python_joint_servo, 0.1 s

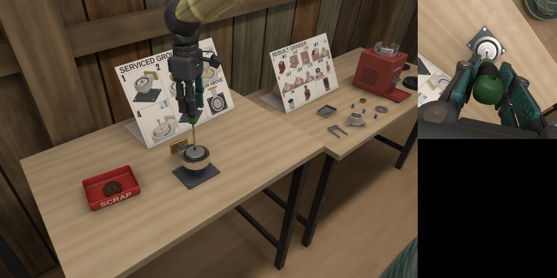R joints 141 -14 23 82 -5 -59 163, 777 123 260, -3 -2 -100, -73 69 1, 31. Torso joints 657. Camera 78 317 704, 74 -26 -62, -34 -94 -2
arm.servo_j([2.456, -0.253, 0.402, 1.423, -0.085, -1.032, 2.838])
arm.gripper.move(0.031)
torso.move(0.657)

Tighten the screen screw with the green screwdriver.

arm.servo_j([2.462, -0.248, 0.411, 1.418, -0.098, -1.046, 2.797])
arm.gripper.move(0.022)
